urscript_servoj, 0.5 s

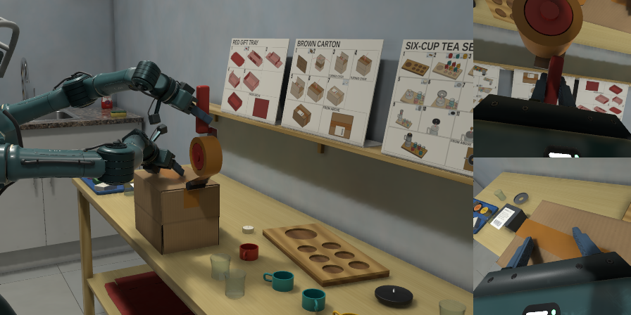R joints 85 8 -89 81 -131 45 47, 587 147 208, 60 55 -57, 68 -74 0, 78. L joints 111 -10 -88 54 -125 86 -111, 633 -75 403, 80 16 -58, -14 99 7, 22. Torso joints 361. Base. Camera 162 -1493 616, 36 91 -21, 93 -37 1
servoj([1.4906, 0.1319, -1.5566, 1.4184, -2.2920, 0.7873, 0.8170]) # right
rq_move(75) # right
servoj([1.9352, -0.1787, -1.5418, 0.9436, -2.1816, 1.4942, -1.9332]) # left
rq_move(204) # left
set_torso([0.361])
set_base([0.000, 0.000, 0.0000])

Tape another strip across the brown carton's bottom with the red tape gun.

servoj([1.4866, 0.1232, -1.5666, 1.4018, -2.2721, 0.7933, 0.8033]) # right
servoj([1.9208, -0.0213, -1.4744, 1.1337, -2.2032, 1.4939, -1.8492]) # left
rq_move(255) # left
set_torso([0.359])
set_base([0.000, 0.000, -0.0003])
